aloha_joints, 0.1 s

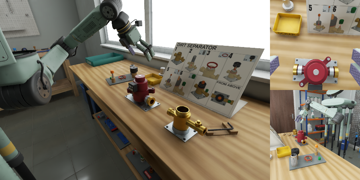R joints -51 97 57 124 96 98 -61, 691 -90 242, 55 -11 -83, -19 -98 0, 120. Torso joints 613. Base. Camera 178 -501 390, 65 61 -45, 65 -75 -7
[-0.882, 1.702, 0.996, 2.166, 1.669, 1.705, -1.073, 1.00, 0.613, 0.000, 0.000, 0.000]

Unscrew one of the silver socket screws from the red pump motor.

[-0.885, 1.703, 0.998, 2.158, 1.651, 1.706, -0.970, 1.00, 0.613, 0.000, 0.000, 0.000]
